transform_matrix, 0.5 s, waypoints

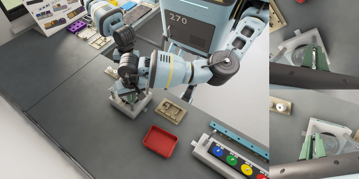R 432 -129 140, 1 0 -100, -46 89 0, 9. L 553 -11 139, 0 0 -100, 80 -60 0, 8. Base. Camera 872 272 781, -46 -38 -80, -60 80 -3
right matrix: -0.890 -0.456 0.006 0.432 -0.456 0.890 0.001 -0.129 -0.005 -0.002 -1.000 0.140; gripper: 0.009
left matrix: 0.598 0.802 0.001 0.553 0.802 -0.598 -0.003 -0.011 -0.002 0.003 -1.000 0.139; gripper: 0.008
base: 0.000 0.000 0.000

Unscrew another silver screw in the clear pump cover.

right matrix: -0.487 -0.873 0.006 0.432 -0.873 0.487 0.000 -0.129 -0.003 -0.005 -1.000 0.140; gripper: 0.000
left matrix: 0.050 0.999 0.002 0.554 0.999 -0.050 -0.002 -0.011 -0.001 0.002 -1.000 0.139; gripper: 0.000
